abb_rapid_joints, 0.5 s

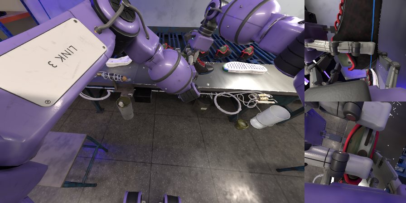R joints 119 54 -74 53 -74 88 -71, 768 -149 99, -3 25 -97, 99 12 0, 69. L joints 137 22 -124 90 -164 90 -134, 768 -110 124, 100 5 1, 1 0 -100, 114. Torso joints 303. Camera 213 6 423, 64 5 -77, 8 -100 0
T_ROB_R: MoveAbsJ [119.4,54.5,-74.1,53.4,-73.8,87.7,-71.2], vmax, fine, tool0;
T_ROB_R: g_MoveTo 69.0;
T_ROB_L: MoveAbsJ [137.0,21.6,-123.8,90.5,-164.1,90.0,-133.9], vmax, fine, tool0;
T_ROB_L: g_MoveTo 114.2;
Set_torso [303.4];

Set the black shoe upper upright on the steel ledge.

T_ROB_R: MoveAbsJ [118.8,54.5,-74.6,53.6,-73.6,86.7,-71.2], vmax, fine, tool0;
T_ROB_R: g_MoveTo 59.1;
T_ROB_L: MoveAbsJ [144.4,16.9,-127.9,104.2,-155.2,100.4,-124.6], vmax, fine, tool0;
T_ROB_L: g_MoveTo 128.0;
Set_torso [302.5];
